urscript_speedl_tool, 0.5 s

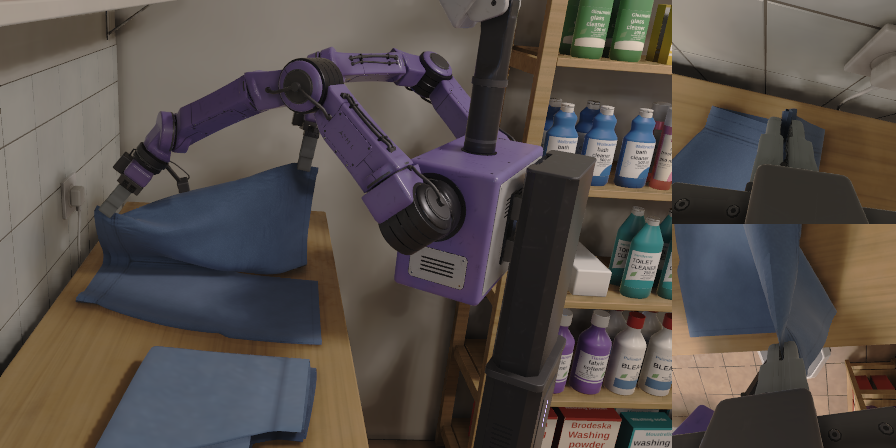R -40 362 1374, -15 97 -19, -12 17 98, 2. L -431 458 1274, -61 79 -8, -12 0 99, 8. Base. Camera 1492, 3 34 94, 100 -8 0

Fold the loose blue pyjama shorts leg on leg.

speedl(in_tool([-0.038, 0.064, -0.019, -0.03, 0.03, 0.17]), a=5) # right
rq_move(255) # right
speedl(in_tool([-0.027, 0.138, -0.021, -0.12, -0.01, 0.13]), a=5) # left
rq_move(239) # left
set_base([0.001, 0.000, 0.177])
